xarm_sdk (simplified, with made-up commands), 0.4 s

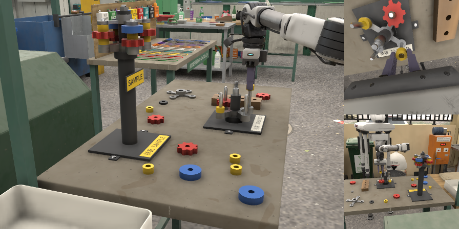R 674 -162 972, 0 0 -100, -30 -95 0, 26. Base. Camera 903 983 1265, 2 -94 -33, -100 -2 0
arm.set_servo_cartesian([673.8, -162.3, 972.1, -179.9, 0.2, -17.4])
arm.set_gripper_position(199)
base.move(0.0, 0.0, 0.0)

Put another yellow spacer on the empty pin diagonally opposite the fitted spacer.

arm.set_servo_cartesian([673.9, -161.5, 928.3, -179.9, 0.3, -17.4])
arm.set_gripper_position(123)
base.move(0.1, 0.1, 0.0)
